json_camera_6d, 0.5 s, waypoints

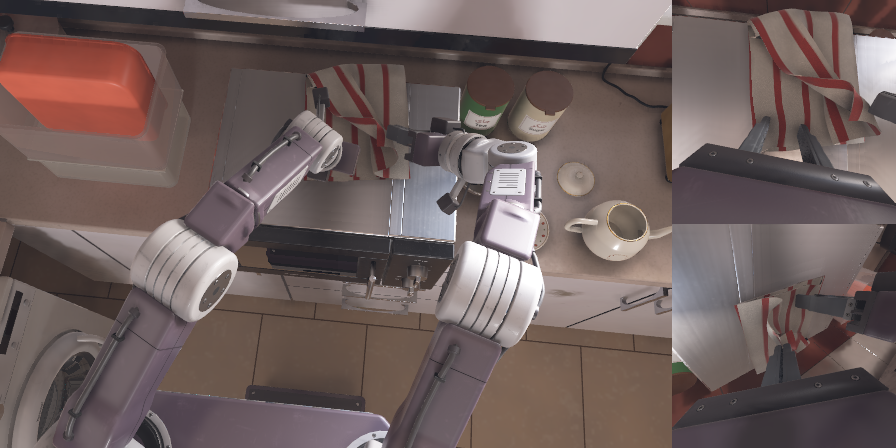R 105 -160 967, -53 -33 78, -84 8 -53, 2. L -8 -119 1015, 10 -3 99, 96 26 -9, 48. Camera 2122, 0 -32 -95
{"right": {"position": [0.105, -0.160, 0.967], "rotation": [-0.110, 0.941, 0.319, -0.842, 0.082, -0.533], "gripper": 0.002}, "left": {"position": [-0.008, -0.119, 1.015], "rotation": [0.253, -0.966, -0.050, 0.962, 0.257, -0.089], "gripper": 0.048}}

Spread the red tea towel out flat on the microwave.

{"right": {"position": [0.105, -0.160, 0.967], "rotation": [-0.110, 0.941, 0.319, -0.842, 0.082, -0.533], "gripper": 0.000}, "left": {"position": [-0.008, -0.117, 1.018], "rotation": [0.254, -0.966, -0.050, 0.962, 0.258, -0.088], "gripper": 0.039}}
